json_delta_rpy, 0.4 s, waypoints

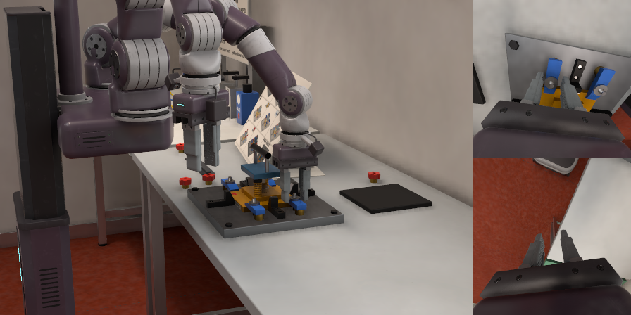R 108 -475 251, 0 -1 -100, 87 49 0, 34. L 417 -162 59, 0 -1 -100, -100 2 0, 36. Base. Camera -238 -1699 592, 31 92 -26, 95 -32 -1

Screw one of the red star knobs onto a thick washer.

{"right": {"position": {"x": 0.1, "y": 0.0, "z": 0.0}, "rotation": {"roll": -0.1, "pitch": 0.1, "yaw": 0.0}}, "left": {"position": {"x": 0.2, "y": 0.3, "z": 31.2}, "rotation": {"roll": -0.1, "pitch": -0.1, "yaw": 0.0}}, "base": {"forward": 0.1, "left": 0.0, "turn_left": 0.0}}
